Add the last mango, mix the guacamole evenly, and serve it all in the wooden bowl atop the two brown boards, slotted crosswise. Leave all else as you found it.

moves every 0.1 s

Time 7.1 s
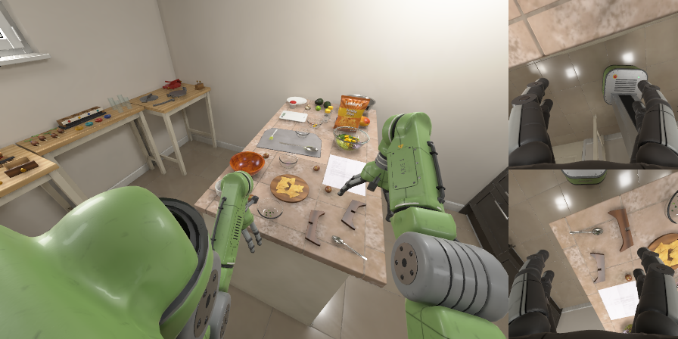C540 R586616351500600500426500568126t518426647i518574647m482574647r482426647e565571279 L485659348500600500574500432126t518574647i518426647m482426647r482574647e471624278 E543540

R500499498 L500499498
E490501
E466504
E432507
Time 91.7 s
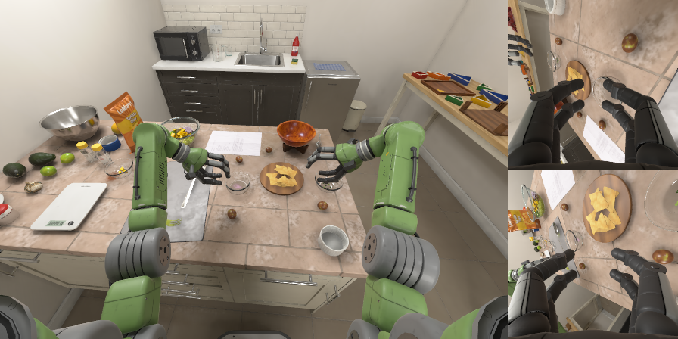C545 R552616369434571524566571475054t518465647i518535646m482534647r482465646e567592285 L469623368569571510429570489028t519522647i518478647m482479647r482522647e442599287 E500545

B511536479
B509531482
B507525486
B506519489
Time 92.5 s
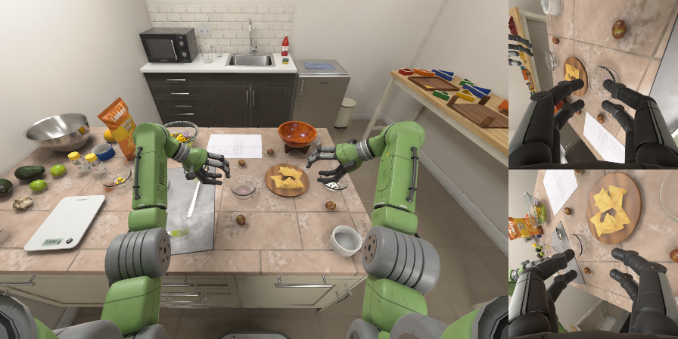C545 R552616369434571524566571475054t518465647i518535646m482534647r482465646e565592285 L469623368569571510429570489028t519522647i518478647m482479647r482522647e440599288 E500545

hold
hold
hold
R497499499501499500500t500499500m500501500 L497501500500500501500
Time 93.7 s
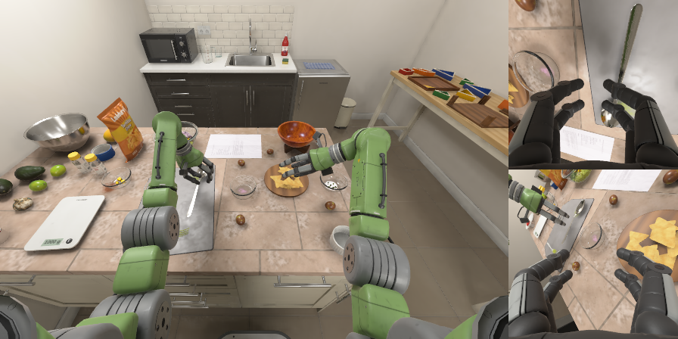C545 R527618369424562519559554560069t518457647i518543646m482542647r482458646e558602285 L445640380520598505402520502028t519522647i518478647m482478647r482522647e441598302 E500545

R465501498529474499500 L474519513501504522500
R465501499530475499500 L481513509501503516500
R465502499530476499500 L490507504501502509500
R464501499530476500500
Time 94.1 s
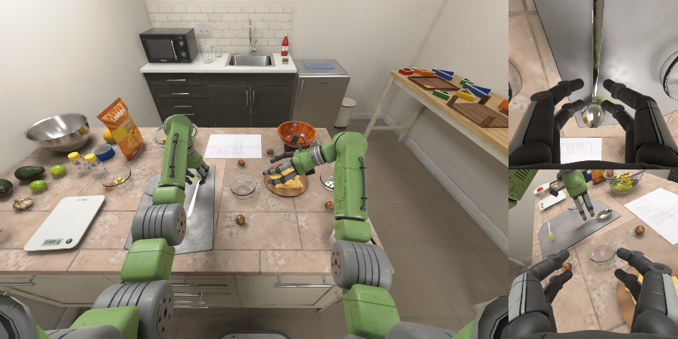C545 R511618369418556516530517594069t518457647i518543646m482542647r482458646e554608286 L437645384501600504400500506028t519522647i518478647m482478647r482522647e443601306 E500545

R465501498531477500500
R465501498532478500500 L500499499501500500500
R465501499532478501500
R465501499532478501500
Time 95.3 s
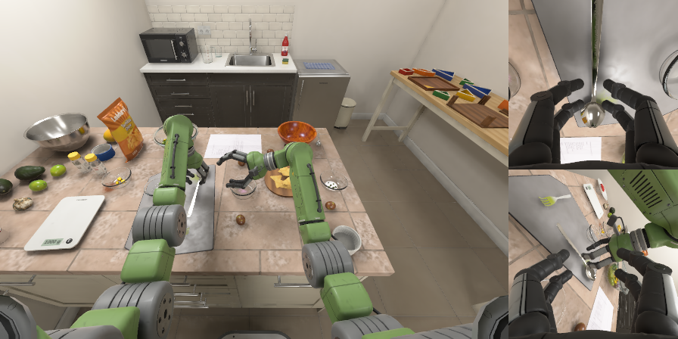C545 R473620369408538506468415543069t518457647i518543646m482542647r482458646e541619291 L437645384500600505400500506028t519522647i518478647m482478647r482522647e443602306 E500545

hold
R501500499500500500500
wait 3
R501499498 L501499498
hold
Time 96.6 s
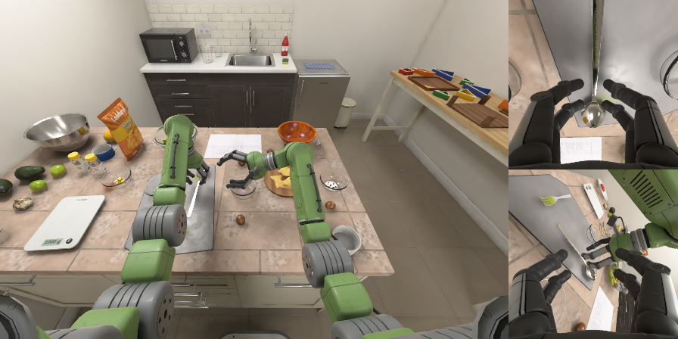C545 R473620369408538506468415543070t518451647i518537647m482537647r482452647e541619291 L437645384500600505400500506028t519522647i518478647m482478647r482522647e443602306 E500545

Rt500491500i500482497m500482497
Ri500483496m500483496
Ri500483495m500483495
Ri500484494m500484494
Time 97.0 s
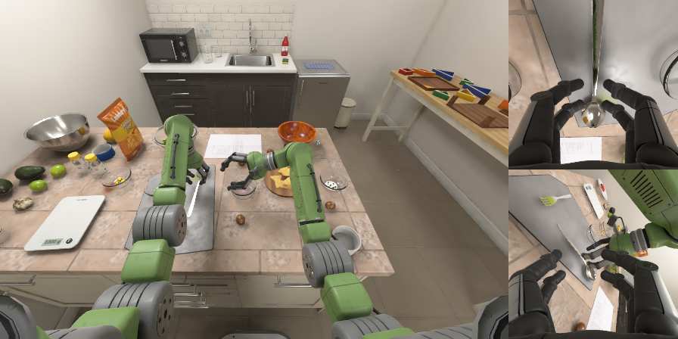C545 R473620369408538506468415543055t518446647i518517642m482516642r482446646e541619291 L437645384500600505400500506028t519522647i518478647m482478647r482522647e443602306 E500545

Ri500484493m500484493
Ri500485492m500485492
Ri500486492m500485492
Ri500486491m500486491
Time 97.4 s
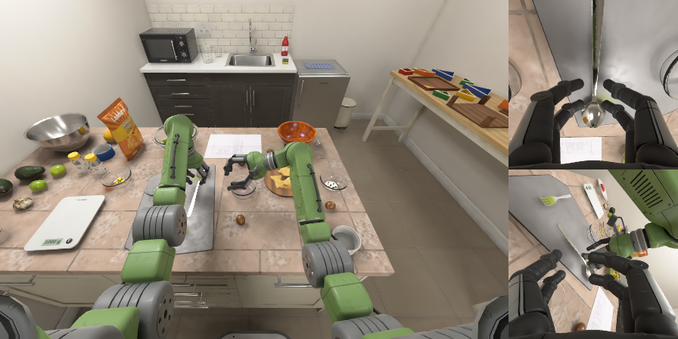C545 R473620369408538506468415543037t518446647i518499633m482498633r482446646e541619291 L437645384500600505400500506028t519522647i518478647m482478647r482522647e443602306 E500545

Ri500487490m500487490
Ri500488489m500488489
Ri500489489m500489489 L500500498
Ri500490488m500490488 L500504498
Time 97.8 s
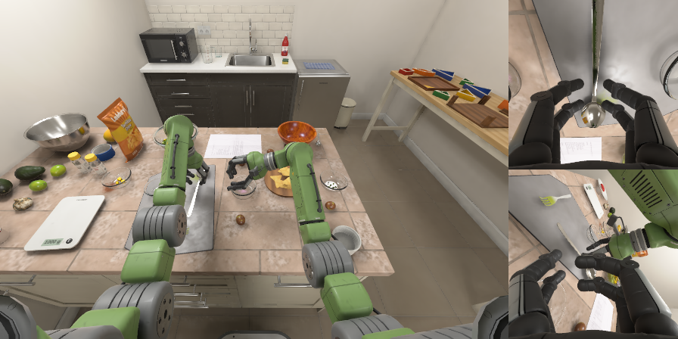C545 R473620369408538506468415543023t518446647i518484620m482484620r482446646e541619291 L437646384500600505400500506028t519522647i518478647m482478647r482522647e443602306 E500545

Ri500491488m500492489e500505504 L499510498e500501501
Rt500504499i500494490m500495491 L498516498500501500500
Rt500503499i500497492m500497492 L498519498
Rt500502499i500499494m500499494 L499515499
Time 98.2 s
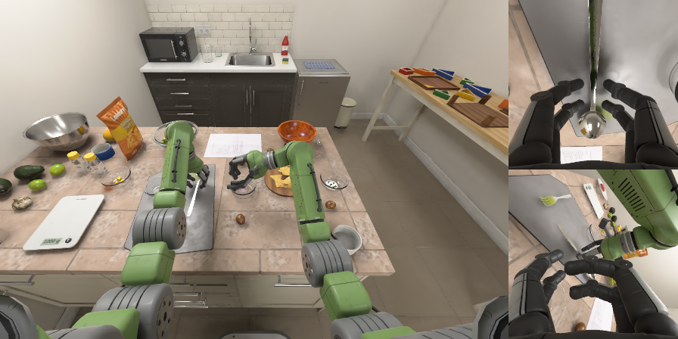C545 R473619369408538506468415543013t518449646i518477608m482477609r482446646e541620292 L437652384501600505400500507028t519522647i518478647m482478647r482522647e443603305 E500545

Rt500502498i500500494m500500494 L500512498
Ri500500494m500500494 L500508498
Rt500502498i500500494m500500494 L501506498
Rt500504499i500501494m500501494
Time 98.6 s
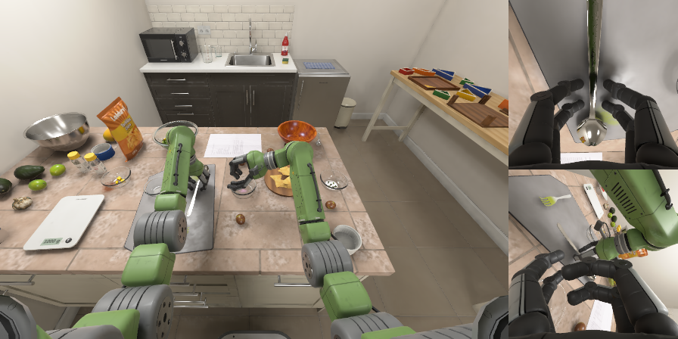C545 R473619369408538506468415543010t518451644i518478601m482477601r482446646e541620292 L436655384500600505400500507028t519522647i518478646m482478647r482522647e443605304 E500545

Rt500505499m500501495
hold
hold
Lt500497500i500502500m500503500r500497500
Rt500499500 Lt500495500i500505500m500505500r500495500
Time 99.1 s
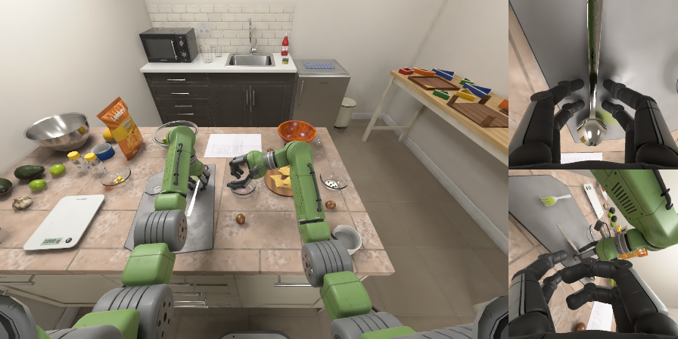C545 R473619369408538506468415543007t518456643i518478597m482478597r482446646e541620292 L436655384500600505400500507026t519521647i518479646m482480647r482521647e443605305 E500545

Lt500494500
Lt500494500i500505500m500505500r500495500
Lt500494500i500505500m500505500r500495500
Lt500494500i500505500m500505500r500495500
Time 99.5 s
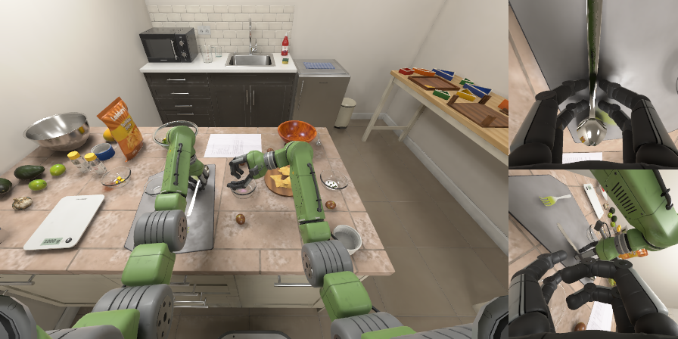C545 R473619369408538506468415543008t518455643i518478597m482478597r482446646e541620292 L436655384500600505400500507013t519514647i518485646m482486647r482515647e443605305 E500545

Lt500495500i500505500m500505500r500495500
Lt500495500i500505500m500505500r500495500
Lt500495500i500505500m500505500r500495500
Lt500495500i500505500m500505500r500495500
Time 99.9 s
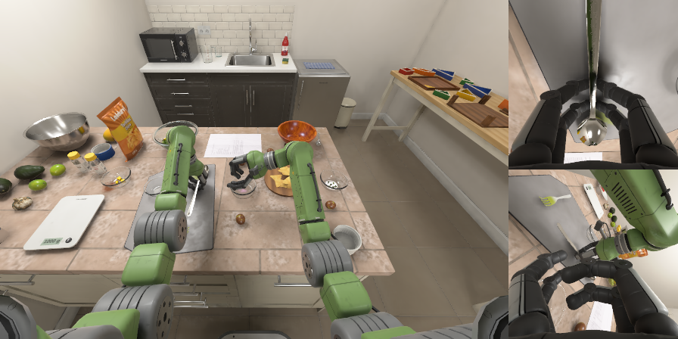C545 R473619369408538506468415543008t518455643i518478597m482478597r482446646e541620292 L436655384500600505400500507004t519509647i518489647m482491647r482509647e443605305 E500545

Lt500500499i500499500m500505500r500495500
Lt500495498i500508497m500507497r500493497
Lt500483491i500524487m500523486r500477486
Lt500473484i500537475m500536474r500464474
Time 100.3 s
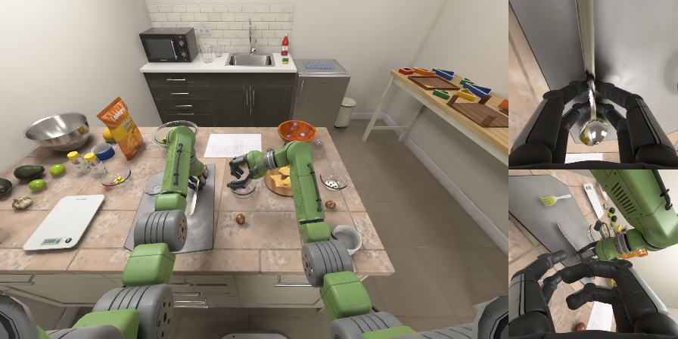C545 R473619369408538506468415543008t518455643i518478597m482478597r482446646e541620292 L437655384500600505400500507000t519505645i518495645m482495645r482505645e443605304 E500545

Lt500472481i500538471m500538469r500461469
Lm500538470
Lr500462471
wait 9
R490502498500499500500e496493502 L500497499498500500500e500490505
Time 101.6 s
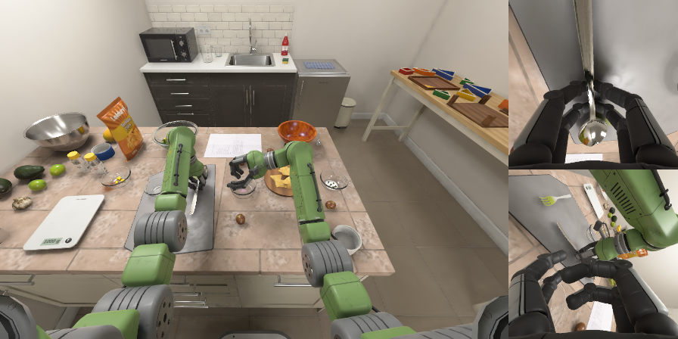C545 R473619369408538506468415543008t518455643i518478597m482478597r482446646e541620292 L437655384501600505400500507000t519503644i518495645m482496645r482505645e443605304 E500545

R479505497500497500500 L500493498495500501500
R466508497500495500500 L500488497493500501500
R457511496500494500500 L500487496491500501500
R453510496500493500500 L500483499490500501500
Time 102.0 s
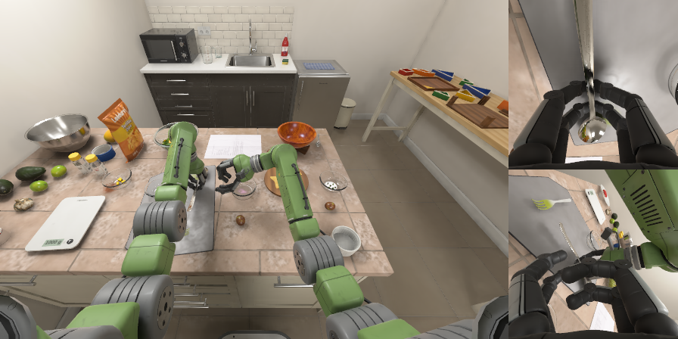C545 R459624368407538500465415540008t518455643i518478597m482478597r482446646e535619294 L436653383499600495400500507000t519504644i518495645m482497644r482504644e443599309 E500545

R454510496500493500500 L501483500489500501500m500536472
R462507497501495500500 L501485501491500500500
R474505497501497500500 L501489501494500500500
R487502497 L501493499
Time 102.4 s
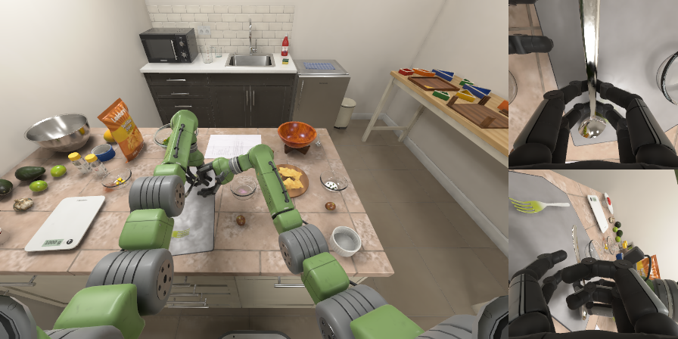C545 R443629366408538492462415537008t518455643i518478597m482478597r482446646e527615298 L436648383499598481400500507000t519504644i518495645m482498644r482504645e443586317 E500545

L502496498t499478487i500531479m500529480r500468478
R501499498500500500500 Lt500484491i500524486m500522487r500476485
Lt500489495i500517491m500516492r500482490
Lt500488494
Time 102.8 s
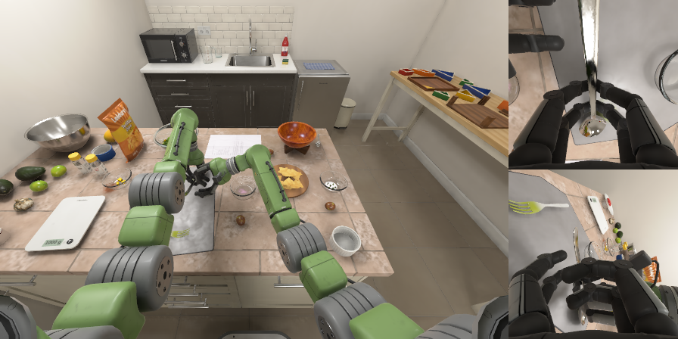C545 R442629366408538491462415537008t518455643i518478597m482478597r482446646e526614299 L437647383499598481400500507000t519505645i518495645m482498644r482505646e443586318 E500545

Li500518491r500481490
hold
hold
L501498497
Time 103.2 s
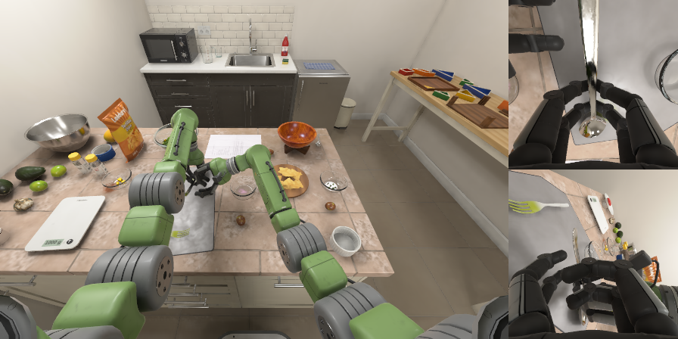C545 R442629366408538492462415537008t518455643i518478597m482478597r482446646e526614299 L437647383499598481400500507000t519505645i518494645m482498645r482505646e443586317 E500545

hold
hold
hold
R497503498501499500500 Lr500480489
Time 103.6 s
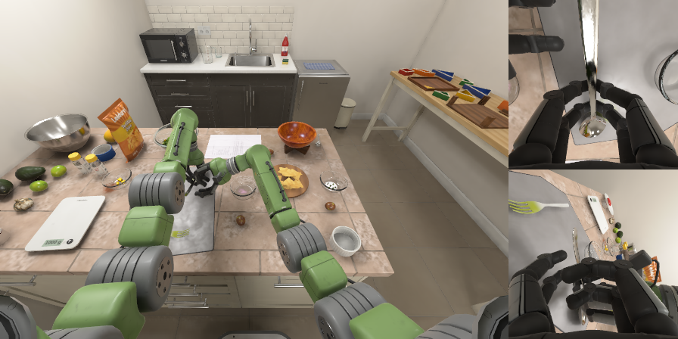C545 R442629366408538492462415537008t518455643i518478597m482478597r482446646e526614299 L437647383499598481400500507000t519505645i518494645m482497645r482505646e443586317 E500545

R493508497
R488510496501499500500
R484510496501499500500
R482509496 Lt500486493i500521489m500519489r500479488
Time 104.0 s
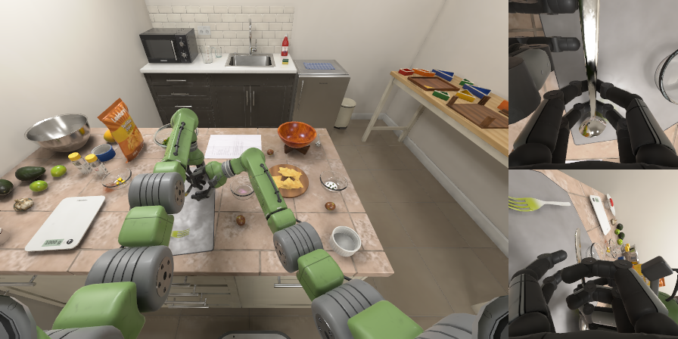C545 R436633365408538490461415535008t518455643i518478597m482478597r482446646e523614300 L437647383499598481400500507000t519505645i518494645m482497645r482505646e443586317 E500545

R483507496 Lt500487493i500519490m500517490r500481489
R486506497
R489504497
R492502498
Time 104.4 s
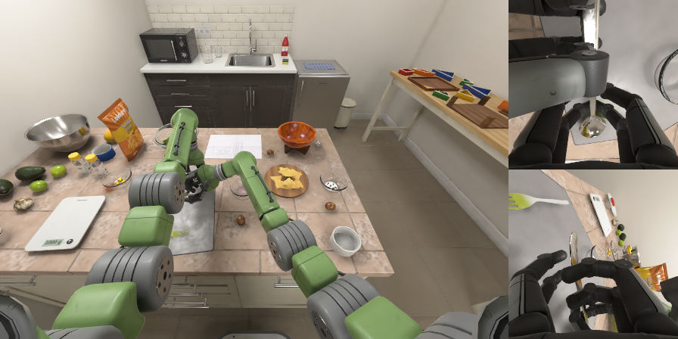C545 R430636364408538490461415535008t518455643i518478597m482478597r482446646e520613300 L437647383499598481400500507000t519505645i518494645m482497645r482505646e443586317 E500545

R495502498
hold
hold
hold
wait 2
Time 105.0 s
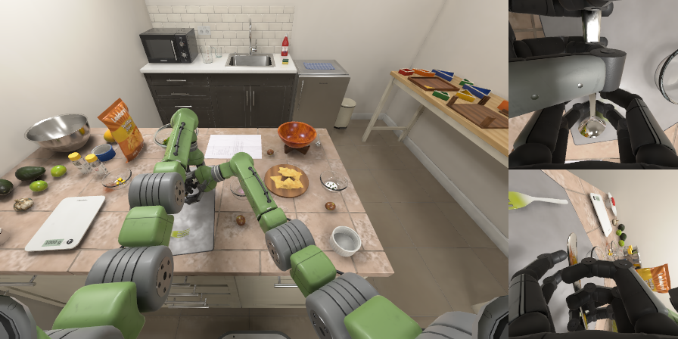C545 R428637364408538490461415535008t518455643i518478597m482478597r482446646e519613300 L437647383499598481400500507000t519505645i518494645m482496645r482506646e443586317 E500545

R502498498
hold
hold
hold
Rt500512499r500518500
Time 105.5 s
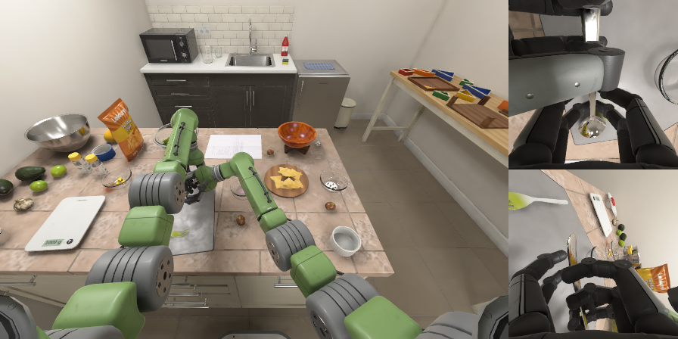C545 R428637364408538490461415535008t518455643i518478597m482478597r482446646e519613300 L437647383499598481400500507000t519505645i518494645m482496645r482506646e443586317 E500545

Rt500528498r500516501
Rt500528497r500518500
Rt500527494r500518498
Rt500526491r500518497
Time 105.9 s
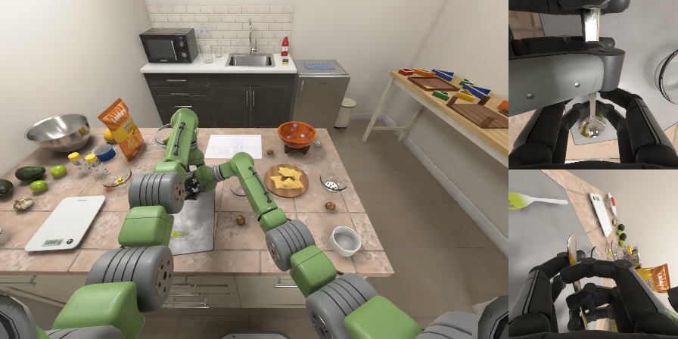C545 R428637364408538490461415535000t518485640i518478597m482478597r482466646e519613300 L437647383499598481400500507000t519505645i518494645m482496645r482506646e443586317 E500545

Rt500525489r500517496
Rt500523486r500517495
Rt500521484r500516494 Lt500484491i500523487m500523487r500476486
Rt500520483i500498500r500516493 Lt500481490i500527484m500526484r500472483
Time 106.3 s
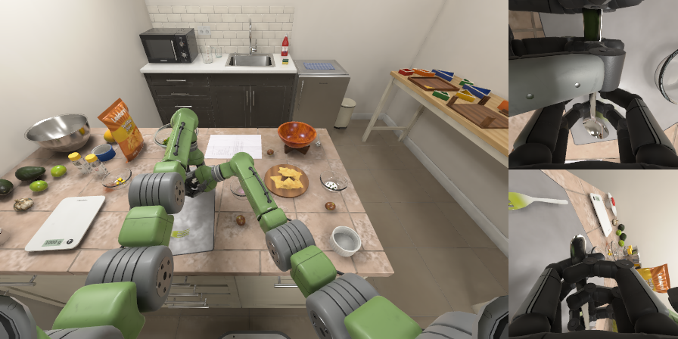C545 R428636364408538490461415535000t518509629i518481597m482479597r482487641e519613300 L437647383499598481400500507000t519505645i518494645m482496645r482506646e443586317 E500545

Rt500519482i500496500r500515492 Lt500478487i500530480m500530480r500468479
Rt500518483i500492498m500497500r500514491 Lt500476484i500534476m500533476r500465475
Ri500492499m500495500r500514491 Lt500474482i500537472m500536472r500462471
Ri500492498m500494499r500513490 Lt499475483i500535474m500534474r500464473
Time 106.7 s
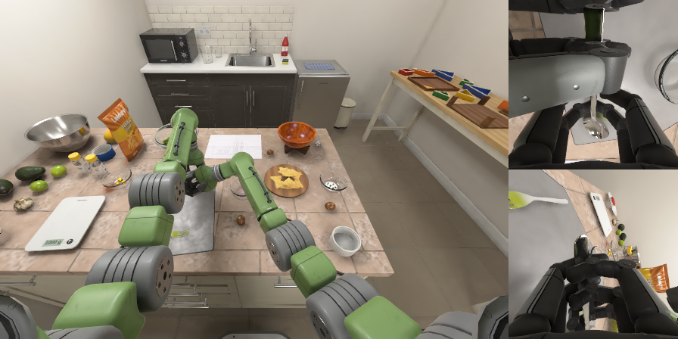C545 R428636364408538491461415534000t518512628i518483597m482480598r482505631e519613300 L437647383499598481400500507000t519504645i518494645m482497644r482506646e443586317 E500545

Rm500493498r500512489 Lt499482489i500527482m500526483r500471481
Lt500486490i500523485m500522485r500476484
Ri500494500m500498500r500511489 Lt500500496i500507494m500505494r500493493
Ri500493499m500497500r500511489 Lt500516501i500486501m500485501r500513500
